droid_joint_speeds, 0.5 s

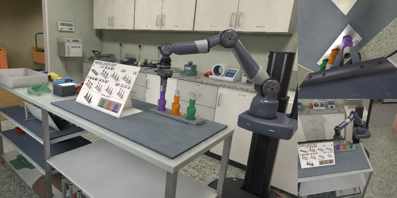R joints 51 51 47 0 81 -19, 438 -459 154, 0 0 -100, -52 -86 0, 23. Torso joints 499. Base. Camera 1486 324 421, -74 -63 -25, -66 75 6

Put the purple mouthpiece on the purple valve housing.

[0.00, 0.03, 0.06, 0.00, -0.09, 0.00, 0.82, -0.001, 0.000, 0.000, 0.000]
